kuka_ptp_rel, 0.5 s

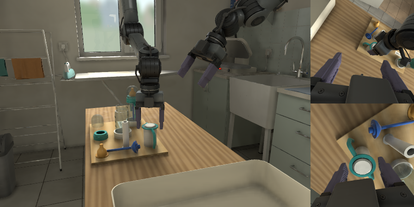R joints 0 -4 -48 72 13 -75 8, 296 45 87, 0 -1 -100, 47 -88 1, 72. L joints 51 69 -126 131 18 -37 69, 259 186 265, 43 -39 -82, -43 -88 19, 94. Torso joints 712. Base. Camera 943 469 375, -82 -51 -26, -52 85 -1

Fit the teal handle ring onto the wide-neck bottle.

R: PTP_REL {A1 0.03, A2 -0.05, A3 0.00, A4 -0.10, A5 -0.01, A6 0.05, A7 0.00}
R: GRIP(54.4)
